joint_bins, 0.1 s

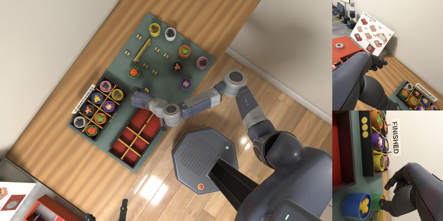R joints 32 64 -80 96 14 -69 12, 618 -116 94, 50 -44 -75, 76 64 13, 11, tips 15 29 125, 15 65 126, 7 44 74, -10 40 66, -21 39 60. L joints 68 102 -32 120 75 -105 123, 436 246 412, 66 -45 -60, -53 -84 4, 96, tips 15 12 123, 21 -106 124, 4 -106 125, -13 -107 122, -28 -104 102. Torso joints 543. Camera 450 -70 1060, 2 -5 -100, -82 -57 1

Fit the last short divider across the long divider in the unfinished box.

124 130 132 116 125 124 134 30 128 128 128 128 128 128 128 128 128 128 128 128 128 128 128 128 128 128 128 128 128 128 255 128 128 128 128 128 128 128 128 128 128 128 128 128 128 128 128
